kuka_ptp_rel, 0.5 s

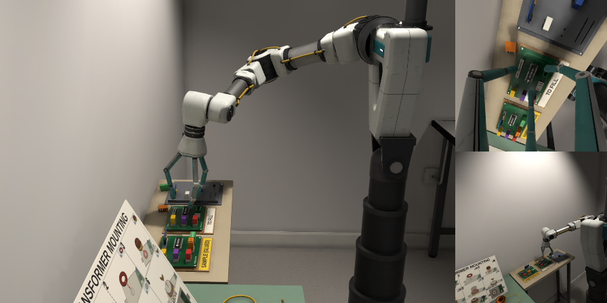R joints 70 36 -93 106 62 -79 -97, 571 -101 861, 13 0 -99, -98 16 -13, 68, tips 0 -40 199, 35 20 199, -35 20 199. Torso joints 442. Base. Camera 401 1415 1537, 3 -94 -33, -100 -3 0

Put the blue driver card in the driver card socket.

PTP_REL {A1 -6.66, A2 6.87, A3 5.05, A4 5.75, A5 -13.64, A6 1.50, A7 32.95}
GRIP(68.5)
